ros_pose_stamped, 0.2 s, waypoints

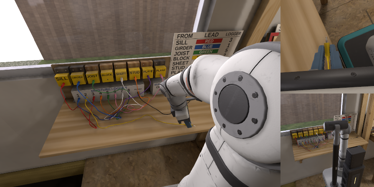R 344 -144 44, -16 -47 -87, -95 32 0, 11. Base. Head -9 38. Camera 9 137 512, 78 -12 -61, -15 -99 0
pose: {position: {x: 0.3444, y: -0.1436, z: 0.0438}, orientation: {x: 0.565, y: -0.785, z: 0.149, w: 0.208}}
gripper: {position: 0.0108}
base: {forward: 0.0000, left: 0.0000, turn_left: 0.000}
head: {pan: -0.152, tilt: 0.660}

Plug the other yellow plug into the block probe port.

pose: {position: {x: 0.3557, y: -0.1149, z: 0.0827}, orientation: {x: 0.640, y: -0.724, z: 0.169, w: 0.192}}
gripper: {position: 0.0000}
base: {forward: -0.0001, left: 0.0000, turn_left: 0.000}
